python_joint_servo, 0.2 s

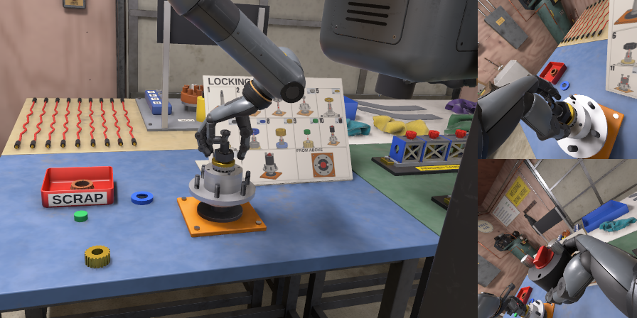R joints -67 62 12 125 12 30 114, 349 -352 345, 41 88 -26, 91 -42 0, 76, tips 10 1 123, 28 93 125, 6 95 125, -17 96 121. L joints 80 25 -113 105 51 -86 155, 478 20 161, 0 0 -100, -71 -70 0, 55, tips 17 -11 123, 27 -82 125, 6 -83 125, -13 -40 67. Torso joints 908. Base. Camera -294 539 505, 76 -55 -36, -56 -83 8
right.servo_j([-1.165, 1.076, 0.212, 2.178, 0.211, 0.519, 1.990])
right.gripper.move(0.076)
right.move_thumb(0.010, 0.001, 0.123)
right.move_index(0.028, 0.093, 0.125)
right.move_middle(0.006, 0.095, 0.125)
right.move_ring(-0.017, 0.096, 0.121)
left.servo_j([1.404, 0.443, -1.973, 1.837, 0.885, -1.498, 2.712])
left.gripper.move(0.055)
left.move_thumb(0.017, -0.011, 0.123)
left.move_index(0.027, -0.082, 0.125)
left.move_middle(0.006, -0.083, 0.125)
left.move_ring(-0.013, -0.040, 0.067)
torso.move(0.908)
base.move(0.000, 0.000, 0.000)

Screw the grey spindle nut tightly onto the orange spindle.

right.servo_j([-1.175, 1.073, 0.220, 2.187, 0.209, 0.517, 1.991])
right.gripper.move(0.062)
right.move_thumb(0.019, 0.043, 0.119)
right.move_index(0.027, 0.068, 0.124)
right.move_middle(0.005, 0.082, 0.124)
right.move_ring(-0.016, 0.091, 0.121)
left.servo_j([1.405, 0.448, -1.974, 1.843, 0.882, -1.497, 2.715])
left.move_index(0.026, -0.082, 0.125)
